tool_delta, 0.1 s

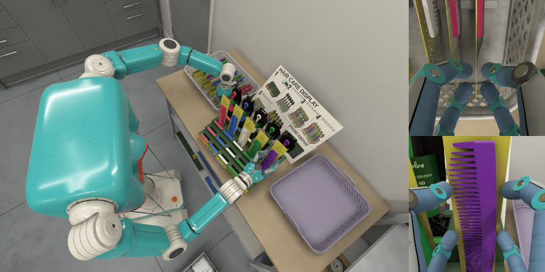R 293 760 294, 78 4 63, 41 72 -56, 63, tips 0 -38 122, 38 0 123, 0 39 123, -37 0 123. L 139 920 716, 1 100 0, 98 -1 -20, 16, tips 0 15 123, 15 0 123, 0 -15 123, -14 0 123. Base. Camera 981, 3 89 46, 100 -4 0

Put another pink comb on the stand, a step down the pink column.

R496503501500500500485t500522493i468500488m500468488r531500488 L499498505500500500501t500500500i500500500m500500499r500500500 B500500500
